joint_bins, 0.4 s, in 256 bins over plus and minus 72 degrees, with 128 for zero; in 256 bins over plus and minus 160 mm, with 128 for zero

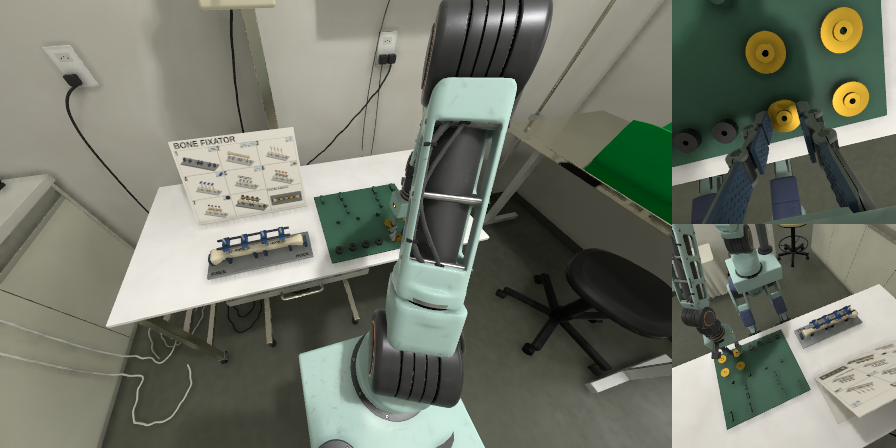R joints 23 31 -8 117 7 33 -36, 402 -219 802, 0 -1 -100, -1 -100 1, 31. Torso joints 289. Base. Camera -5 115 1421, 62 -16 -76, -26 -97 0

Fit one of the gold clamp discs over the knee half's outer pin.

128 128 128 128 128 128 128 39 128 128 128 128
